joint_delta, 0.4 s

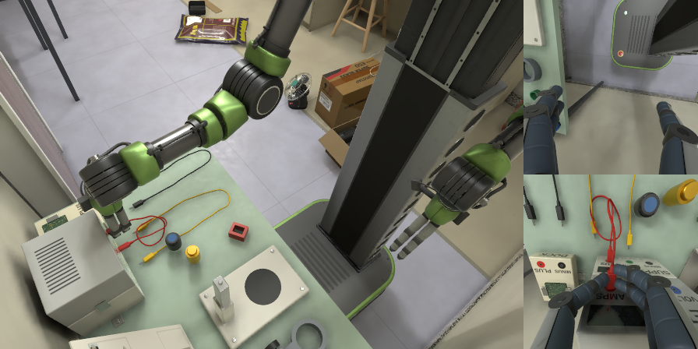R joints -8 25 70 -39 -88 -91, 647 -207 140, 10 4 -99, -17 99 2, 4, tips 0 -10 144, 12 11 146, -12 11 147. L joints 1 -58 141 0 -111 -1, 93 220 152, 20 0 -98, -98 0 -20, 126, tips 0 75 145, 12 -74 147, -12 -74 147. Torso joints 714. Base. Camera 624 283 873, -38 -46 -81, -81 59 4

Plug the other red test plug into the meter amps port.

R498490515498499501496t500517491i500486493m500483492 L501499500500501499500 B500500500
